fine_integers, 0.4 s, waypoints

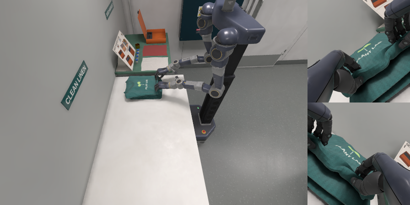R 472 -112 70, 49 16 -86, 83 21 52, 1, tips 23 42 123, 22 61 126, 4 55 125, -12 51 120, -28 54 110. L 469 29 69, 49 -15 -86, -83 20 -51, 2, tips 14 -43 122, 21 -60 126, 5 -61 125, -13 -58 120, -28 -57 109. Base. Camera 453 966 1030, 4 -62 -78, -100 -1 -5
47163,-11163,6958,16866,21919,6404,73,2304,4244,12274,2193,6090,12634,429,5544,12490,-1188,5084,12025,-2781,5384,10958,46885,2915,6914,-17015,21769,-6207,238,1366,-4339,12191,2052,-6049,12555,482,-6105,12531,-1274,-5849,12039,-2761,-5654,10947,0,0,0

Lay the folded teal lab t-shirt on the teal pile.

45891,-11069,6532,16656,21721,6597,8,1906,6794,10970,2017,4066,11830,396,4906,12104,-1192,5062,12020,-2769,5429,10959,45655,2895,6461,-16792,21523,-6456,0,1895,-6580,11081,1988,-4310,11860,489,-5164,12109,-1255,-5685,11978,-2754,-5651,10948,5,5,1
